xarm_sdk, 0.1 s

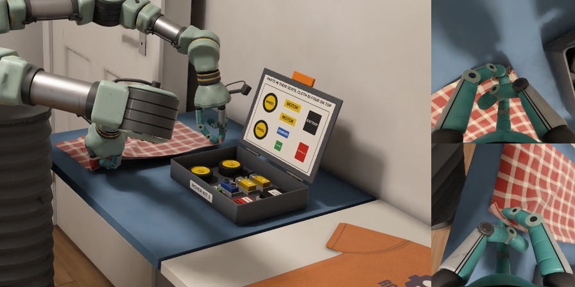R 342 14 821, -1 65 -76, 99 12 9, 13, tips 0 28 102, 8 1 145, -7 3 145. L 665 110 820, 19 -12 -97, 28 -95 17, 14, tips 0 -28 100, 7 0 144, -9 -3 145. Base. Camera 94 -1545 1494, 30 88 -37, 95 -30 6
right.set_servo_cartesian([342.3, 13.8, 820.7, 173.3, -39.8, 101.2])
right.set_gripper_position(77)
right.move_thumb(0.0, 28.4, 101.8)
right.move_index(7.6, 0.7, 145.0)
right.move_middle(-6.7, 2.6, 144.6)
left.set_servo_cartesian([664.6, 109.8, 820.1, 170.1, -8.5, 17.9])
left.set_gripper_position(81)
left.move_thumb(0.0, -28.2, 99.9)
left.move_index(6.9, -0.2, 143.8)
left.move_middle(-8.8, -3.0, 145.2)
base.move(0.0, 0.0, 0.0)

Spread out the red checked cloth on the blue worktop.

right.set_servo_cartesian([347.8, -3.1, 805.7, 173.3, -39.7, 101.2])
right.set_gripper_position(0)
right.move_thumb(0.0, 27.2, 99.5)
right.move_index(4.2, 2.1, 144.5)
right.move_middle(-1.0, 0.1, 141.4)
left.set_servo_cartesian([670.4, 92.6, 804.3, 169.8, -8.6, 17.9])
left.set_gripper_position(0)
left.move_thumb(0.0, -28.1, 99.7)
left.move_index(0.5, -0.3, 141.2)
left.move_middle(-0.8, -0.8, 141.4)
base.move(0.0, 0.1, 0.0)
